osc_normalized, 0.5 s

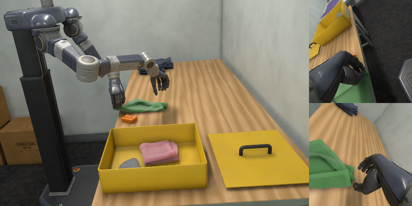R 573 -99 120, 3 7 -100, 41 91 7, 42, tips 15 19 125, 21 75 126, 4 76 126, -13 75 122, -27 78 109. L 332 -112 60, -3 10 -99, -21 97 10, 0, tips 16 -44 122, 22 -59 126, 4 -56 124, -12 -53 121, -27 -56 109. Base. Camera 609 -1552 639, -4 93 -38, 100 1 -8

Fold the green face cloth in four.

[0.059, 0.022, -0.079, -0.028, 0.022, 0.044, 0.21, -0.001, 0.013, 0.000, 0.000, -0.014, 0.000, 0.000, -0.008, 0.000, 0.000, -0.007, 0.000, 0.000, -0.007, 0.000, 0.096, 0.081, -0.069, -0.027, -0.012, -0.001, 1.00, 0.000, 0.000, 0.000, 0.000, 0.000, 0.000, 0.000, 0.000, 0.000, 0.000, 0.000, 0.000, 0.000, 0.000, 0.000, 0.000, 0.000, 0.000]
